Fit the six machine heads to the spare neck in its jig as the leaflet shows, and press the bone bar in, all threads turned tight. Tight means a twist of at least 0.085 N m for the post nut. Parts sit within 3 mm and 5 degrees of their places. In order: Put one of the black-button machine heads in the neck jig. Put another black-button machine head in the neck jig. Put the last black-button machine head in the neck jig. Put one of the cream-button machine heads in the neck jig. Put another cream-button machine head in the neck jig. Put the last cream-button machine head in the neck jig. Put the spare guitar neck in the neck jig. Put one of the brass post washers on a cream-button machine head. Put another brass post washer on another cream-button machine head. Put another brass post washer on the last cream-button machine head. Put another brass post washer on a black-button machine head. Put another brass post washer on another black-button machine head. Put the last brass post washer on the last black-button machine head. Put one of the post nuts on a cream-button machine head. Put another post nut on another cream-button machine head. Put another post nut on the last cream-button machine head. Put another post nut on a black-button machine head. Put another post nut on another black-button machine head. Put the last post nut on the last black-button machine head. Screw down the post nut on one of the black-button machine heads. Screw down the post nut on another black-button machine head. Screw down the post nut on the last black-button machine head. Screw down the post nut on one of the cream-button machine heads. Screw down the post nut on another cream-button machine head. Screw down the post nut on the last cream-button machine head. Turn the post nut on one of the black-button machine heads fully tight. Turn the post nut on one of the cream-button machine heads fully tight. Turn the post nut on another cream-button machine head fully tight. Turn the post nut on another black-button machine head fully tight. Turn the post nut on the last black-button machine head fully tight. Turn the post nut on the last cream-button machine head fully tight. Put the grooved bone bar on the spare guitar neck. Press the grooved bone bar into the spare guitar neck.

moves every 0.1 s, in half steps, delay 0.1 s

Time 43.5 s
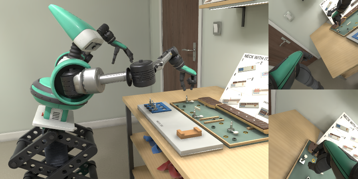C514 R575583574500600501597500525013t515527624i515567626m506544574r490540566l479539560e512545493 L484551633500600501404500473096t515512623i521394624m504394625r487393622l472396602e415548682

R496532513
R494544513
R495550509
R498550502t501503500i500497500
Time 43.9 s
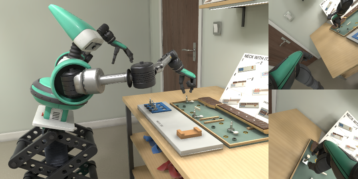C514 R574590577500600501597500525013t515527624i515567626m506544574r490540566l479539560e513549494 L484551633500600501404500473096t515512623i521394624m504394625r487393622l472396602e415548682

R502538500t500506500i500495500e500510498
R500524498i500494500
R500508500t500505500i500494500
Rt500505500i500494500
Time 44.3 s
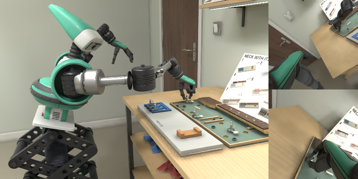C514 R574597577500600501597499524005t515532624i515561626m506544574r490540566l479539560e513551494 L484551633500600501404500473096t515512623i521394624m504394625r487393622l472396602e415548682

Rt500505500i501494500
Rt500505500i501494500
Rt500501499i500496499
Rt501505498i501494498m500500499r500500499l500500499
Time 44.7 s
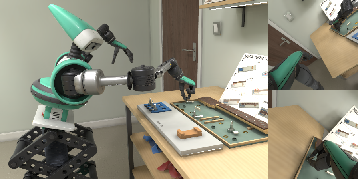C514 R574597577500600501597499524000t515536625i516557627m506544574r490540566l479539560e513551494 L484551633500600501404500473096t515512623i521394624m504394625r487393622l472396602e415548682

Rt501510496i502491496m500500497r500500497l500500497
Rl501500497
R500496500t501510497i501491497m500500497r500500497
R500486500m500500497r500500497l501501498
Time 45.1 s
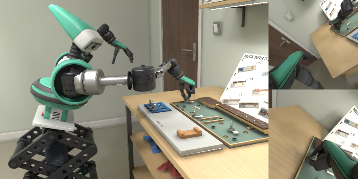C514 R574597577500600501597499524000t515536624i517556626m506544572r490540564l479539557e513551494 L484551633500600501404500473096t515512623i521394624m504394625r487393622l472396602e415548682

R500472500m500500497l500500498
R496450497m500500497r500500497l500500498
R489424491500500498500m500500497r500500497l500500498
R473418477497500494500
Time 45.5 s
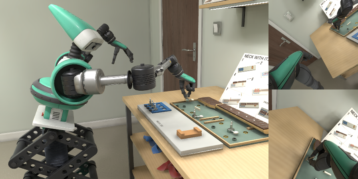C514 R574592577500600501597499525000t515537624i516556626m506544568r490540560l479540555e513549494 L484551633500600501404500473096t515512623i521394624m504394625r487393622l472396602e415548682

R452434458493498491500m500500497r500501498l500501498e488466451
R429464434490498487500e480476424
R409486415490498481500m500500497r499501498l500501498e469486401
R395498404489498479500e461498394
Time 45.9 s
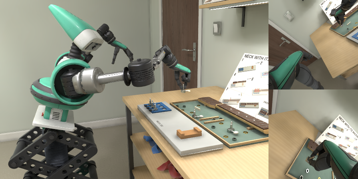C514 R566579569507600497597494525000t515537624i516556626m506544565r491541558l479541552e510543484 L484551633500600501404500473096t515512623i521394624m504394625r487393622l472396602e415548682

R391502401487498477500e453502395
R400504408487498479500m500501499r500502499l500501499e450504409
R414506422490498483500e453502427
R438518443493498491500e463510446
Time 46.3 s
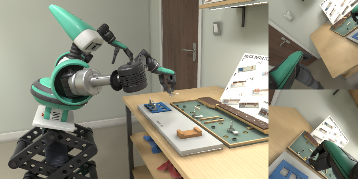C514 R544579548525596489594479528000t515537624i516556626m506545563r490542556l478542551e499543460 L484551632500600501404500473096t515512623i521394624m504394625r487393622l472396602e415548682

R464536466493500495500
R484546484
R494542497498500500500
R498528500
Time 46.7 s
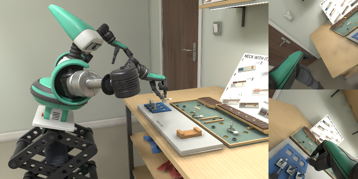C514 R537585542529595486593476529000t515537624i516556626m506545563r490543556l478542551e496546456 L484551632500600501404500473096t515512623i521394624m504394625r487393622l472396602e416548682

hold
hold
hold
hold
hold
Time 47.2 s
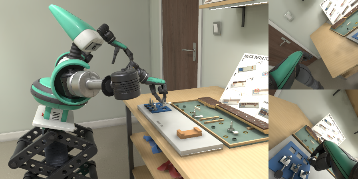C514 R537588542528595486593476529000t515537624i516556626m506545563r490543556l478542551e496547456 L484551633500600501404500473096t515512623i521394624m504394625r487393622l472396602e416548682

R502508498498484500500
R504516498496470500500
R501516496498474500500
R500512498
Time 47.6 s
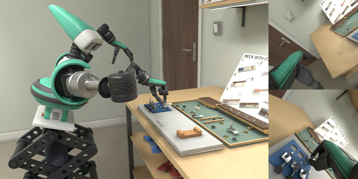C514 R538590542530595488588477541000t515537624i516556626m506545563r490543556l478542551e494549453 L484551633500600501404500473096t515512623i521394624m504394625r487393622l472396602e416548682

R496508502
R495504505
R493500505
R492498503500500502500
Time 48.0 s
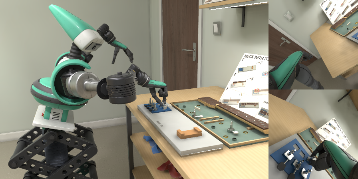C514 R537592543530595489588477543000t515537624i516556626m506545563r490543556l478542551e493550452 L484551633500600501404500473096t515512623i521394624m504394625r487393622l472396602e416548682

R498500500505502509500
R506502497510502519500
R511504493515502526500t500508498i502490496
R513504490516502528500t500506498i501492497
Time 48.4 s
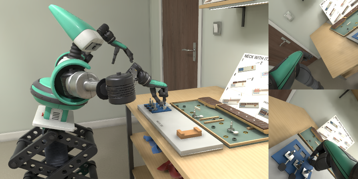C514 R537592542520598495590484540000t515537624i516556626m506545563r490543556l478542551e491550450 L484551633500600501404500473096t515512623i521394624m504394625r487393622l472396602e416548682

R513504490513502525500t500502499i500498499
R511504493510500517500t500500499i500501501
Rt500499500i500502500
R502500500502500502500t500498500i500502500
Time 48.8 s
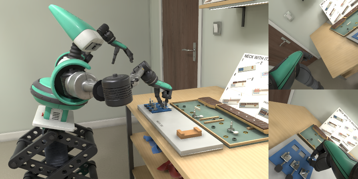C514 R539593541507600502592493539001t515535624i516557626m506545563r490543556l478542551e489550448 L484551633500600501404500473096t515512623i521394624m504394625r487393622l472396602e416548682

Rt500498500i499502499
Rt500495500i499507500m500500502r500499501l500499501
Ri499506500m500501504r500499502
Rt500498500m500499506r500498506l501498505
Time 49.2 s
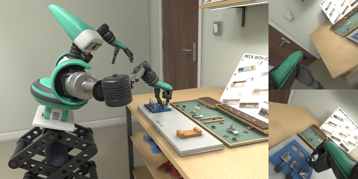C514 R539593541507600502592493539006t515532624i515561626m507545564r490542556l478542551e489550448 L484551633500600501404500473096t515512623i521394624m504394625r487393622l472396602e416548682

Ri500501500m500497506r500499504l501499504
R500492498m500499506l501499506
R500476500i500499500m500500505r500498503
R503458496500502500500t500496501i500502500m500500502r500498503l500499504e500484504
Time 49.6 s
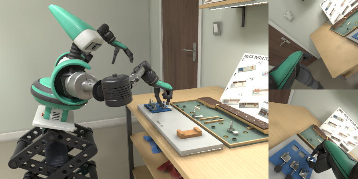C514 R539591541507600502592493539008t515531624i515564626m507544572r490540562l479540557e489550448 L484551632500600501404500473096t515512623i521394624m504394625r487393622l472396602e416548682

R511446493500504502500m500500502r500499503l500500502e500476504
R530452478500512502500t500497500l500500501
R556470461500520502500r500501501
R579490442499528504500r500501501
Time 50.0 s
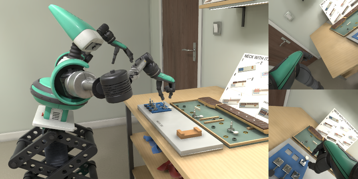C514 R543583539506600502594493534012t515527624i515566626m507543574r490539564l478539559e489547449 L484551633500600501404500473096t515512623i521394624m504394625r487393622l472396602e415548682

R600498429499534506500r500501501
R604502427499538506500
R598502429499536504500r500500501
R577502442500530504500e512492513
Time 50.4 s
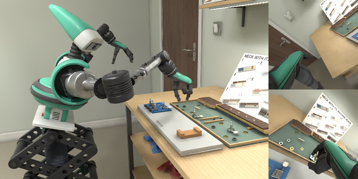C514 R562583524502600501599498511013t515527624i515566626m507544574r490540565l478539559e490547450 L484551632500600501404500473096t515512623i521394624m504394625r487393622l472396602e415548682

R554500461500520502500e509492511
R530500478500512500500
R513500492
hold
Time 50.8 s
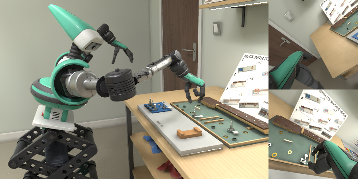C514 R571583517500600501600500499013t515527624i515566626m507544574r490540566l478539559e492546452 L484551632500600501404500473096t515512623i521394624m504394625r487393622l472396602e415548682

hold
R498500500
hold
R498506502
R499514508
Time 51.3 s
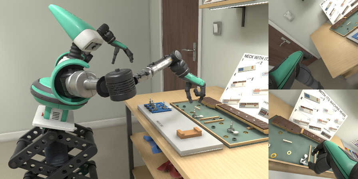C514 R571583517500600501600500499013t515527624i515566626m507544574r490540566l478539559e493547452 L484551633500600501404500473096t515512623i521394624m504394625r487393622l472396602e415548682

R499530510
R499544510
R499552506
R499550504t500502500i500496499
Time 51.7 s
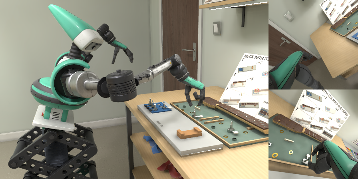C514 R571589519500600501600500499013t515527624i515566626m507544574r490540566l478539559e493548452 L484551633500600501404500473096t515512623i521394624m504394625r487393622l472396602e415548682

R500538500t500504500i500494500
R500524500
R500510500t500504500i500495500
Rt500503500i501494500
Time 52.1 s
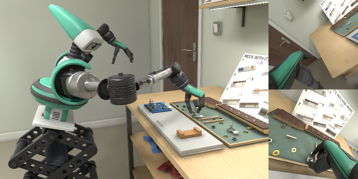C514 R572597519500600501600500499007t515530624i515561626m507544574r490540566l478539559e493550452 L484551632500600501404500473096t515512623i521394624m504394625r487393622l472396602e415548682

Rt500503500i501494500
Rt500504500i501494500
Rt500504500i501494499
Rt500501500i500497499
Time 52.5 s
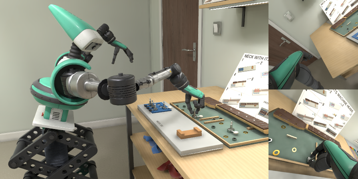C514 R571597519500600501600500499001t515534624i516555626m507544574r490540566l478539559e493551452 L484551632500600501404500473096t515512623i521394624m504394625r487393622l472396602e415548682

Rt500505498i501493497m500500498r500500499l501500499
Rt501507497i501492497m500500497r500500497l501500497
R500498498t501509497i502491497m500500497
R500488500m500500497r500500497
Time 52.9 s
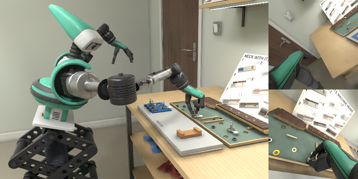C514 R571597519500600501600500499000t515534624i516553625m507544572r490540565l479539558e493551452 L484551633500600501404500473096t515512623i521394624m504394625r487393622l472396602e415548682

R500472500m500500497r500500497l500500498
R496450502m500500497l500500498
R491424507498498498500m500500497r500500497l500500498e503474506
R474418521495496495500m500500497r500500497l500501498e500470504
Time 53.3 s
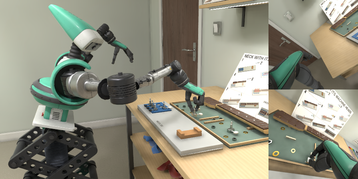C514 R571592519500600501600500499000t515534624i517553626m507544569r490540561l479540555e493550452 L484551632500600501404500473096t515512623i521394624m504394625r487393622l472396602e415548682

R453434540493494491500t501509498m500500497l500501498
R427462562490490487500
R407484578488488483500m500501497r500501498l500501498
R394496590487486479500
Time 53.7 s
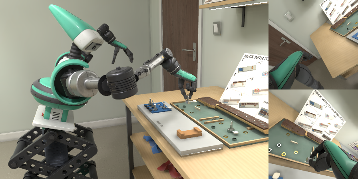C514 R563580526506600496600494503000t515535624i517553626m507544565r491540558l479540553e494545454 L484551632500600501404500473096t515512623i521394624m504394625r487393622l472396602e416548682

R391502592487486477500e532482546
R400504585487486479500t502508498r499501499l500501499e535476554
R416506571490488483500
R440514550493492489500
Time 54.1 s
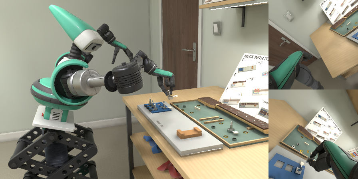C514 R543579544522597488597479513000t515535624i517553626m507545563r490541557l478542551e499542461 L484551633500600501404500473096t515512623i521394624m504394625r487393622l472396602e416548682

R463536529495496495500r500502500
R485544512
R497542504
R498526500
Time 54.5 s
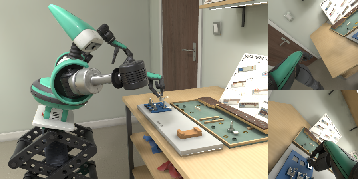C514 R535585551528595486595474518000t516535624i517553626m507545563r490543556l478542551e504542468 L484551633500600501404500473096t515512623i521394624m504394625r487393622l472396602e415548682

R498512500
hold
hold
hold
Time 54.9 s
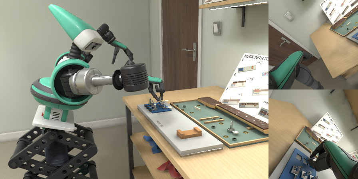C514 R535588551528595486595475518000t516535624i517553626m507545563r490543556l478542551e504544469 L484551633500600501404500473096t515512623i521394624m504394625r487393622l472396602e415548682

R504506500502502500500
R508512499502504500500
R506516499
R502512502e502500504
R496508502e502498504
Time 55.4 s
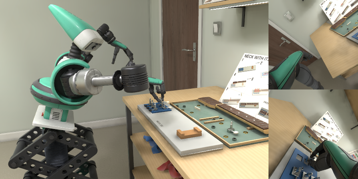C514 R536591551528595486595475516000t516535624i517553626m507545563r490543556l478542551e505545469 L484551633500600501404500473096t515512623i521394624m504394625r487393622l472396602e415548682

R494502503e501494506
R492500503e501498508
R492498503
R498502500505502509500
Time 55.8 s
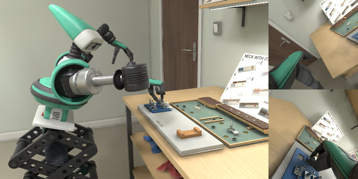C514 R535591552528595486595474516000t516535624i517553626m507545563r490543556l478542551e505544470 L484551633500600501404501473096t515512623i521394624m504394625r487393622l472396602e415547682

R506502497510502519500
R513504492515504526500
R513506490516502528500t501507498i500494498
R513504490515502522500t500502499i500498499
